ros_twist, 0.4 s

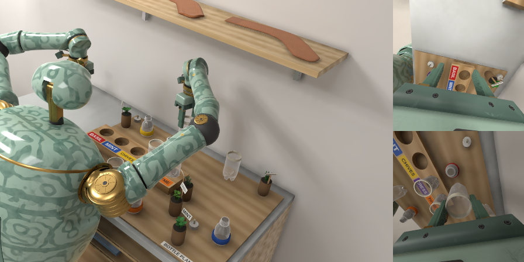R 589 -132 203, -1 0 -100, 98 -18 -1, 53. L 435 286 200, 0 0 -100, 100 0 0, 67. Base. Camera -442 -801 929, 73 44 -52, 59 -80 15

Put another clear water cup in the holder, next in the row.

right_twist: {linear: {x: -0.134, y: 0.233, z: 0.018}, angular: {x: 0.00, y: 0.00, z: 0.00}}
right_gripper: {position: 0.051}
left_twist: {linear: {x: 0.000, y: 0.000, z: 0.000}, angular: {x: 0.00, y: 0.00, z: 0.00}}
left_gripper: {position: 0.067}
cmd_vel: {linear: {x: 0.000, y: 0.000}, angular: {z: 0.000}}
